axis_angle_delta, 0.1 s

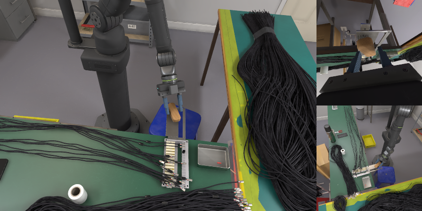R 373 -328 49, 25 -59 -77, 92 40 0, 50. Camera 338 -905 793, -4 62 -78, 99 11 4

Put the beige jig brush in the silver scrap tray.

position: 0.0 0.0 -1.2; rotation: 0.43 -0.77 0.47 0.1
